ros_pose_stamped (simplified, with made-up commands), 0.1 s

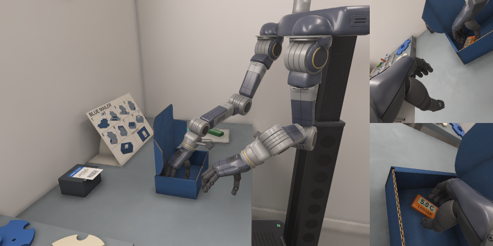R 505 184 827, 0 0 -100, 80 60 0, 46, tips 15 16 125, 21 77 125, 4 77 125, -13 78 122, -27 80 109. L 359 371 927, 17 -3 -98, -97 14 -18, 72, tips 15 -3 125, 21 -90 126, 4 -91 125, -13 -92 121, -27 -93 108. Base. Camera 432 1014 1388, 5 -94 -35, -100 -4 -3
right_pose: {position: {x: 0.5048, y: 0.1837, z: 0.8271}, orientation: {x: -0.448, y: -0.894, z: 0.000, w: 0.000}}
right_gripper: {position: 0.0465}
right_thumb: {thumb_x: 0.0151, thumb_y: 0.0157, thumb_z: 0.1245}
right_index: {index_x: 0.0211, index_y: 0.0771, index_z: 0.1252}
right_middle: {middle_x: 0.0039, middle_y: 0.0772, middle_z: 0.1253}
right_ring: {ring_x: -0.0129, ring_y: 0.0783, ring_z: 0.1219}
right_little: {little_x: -0.0271, little_y: 0.0803, little_z: 0.1094}
left_pose: {position: {x: 0.3587, y: 0.3705, z: 0.9275}, orientation: {x: -0.654, y: 0.751, z: -0.068, w: 0.057}}
left_gripper: {position: 0.0724}
left_thumb: {thumb_x: 0.0153, thumb_y: -0.0029, thumb_z: 0.1249}
left_index: {index_x: 0.0206, index_y: -0.0901, index_z: 0.1258}
left_middle: {middle_x: 0.0040, middle_y: -0.0906, middle_z: 0.1253}
left_ring: {ring_x: -0.0127, ring_y: -0.0917, ring_z: 0.1214}
left_little: {little_x: -0.0272, little_y: -0.0927, little_z: 0.1079}
base: {forward: 0.0000, left: 0.0000, turn_left: 0.000}

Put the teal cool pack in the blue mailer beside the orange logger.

right_pose: {position: {x: 0.4885, y: 0.1872, z: 0.8666}, orientation: {x: -0.448, y: -0.894, z: -0.001, w: 0.000}}
right_gripper: {position: 0.0468}
right_thumb: {thumb_x: 0.0153, thumb_y: 0.0162, thumb_z: 0.1246}
right_index: {index_x: 0.0211, index_y: 0.0770, index_z: 0.1252}
right_middle: {middle_x: 0.0039, middle_y: 0.0773, middle_z: 0.1252}
right_ring: {ring_x: -0.0128, ring_y: 0.0785, ring_z: 0.1219}
right_little: {little_x: -0.0272, little_y: 0.0805, little_z: 0.1094}
left_pose: {position: {x: 0.3586, y: 0.3705, z: 0.9275}, orientation: {x: -0.654, y: 0.751, z: -0.068, w: 0.058}}
left_gripper: {position: 0.0723}
left_thumb: {thumb_x: 0.0154, thumb_y: -0.0024, thumb_z: 0.1250}
left_index: {index_x: 0.0206, index_y: -0.0903, index_z: 0.1258}
left_middle: {middle_x: 0.0037, middle_y: -0.0910, middle_z: 0.1253}
left_ring: {ring_x: -0.0127, ring_y: -0.0916, ring_z: 0.1214}
left_little: {little_x: -0.0273, little_y: -0.0929, little_z: 0.1083}
base: {forward: -0.0001, left: 0.0001, turn_left: 0.000}
